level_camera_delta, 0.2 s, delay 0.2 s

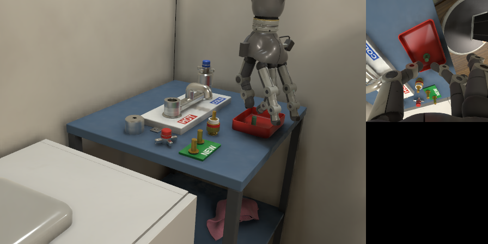R 193 295 855, 0 100 0, 52 0 -86, 17, tips 0 -22 176, 30 102 173, 0 19 178, -30 101 173. Base. Camera 369, 2 38 92, 100 -4 0

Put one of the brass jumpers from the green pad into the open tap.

R443484458500500500503t500499500i500522485m500501500r500522485 B500500500
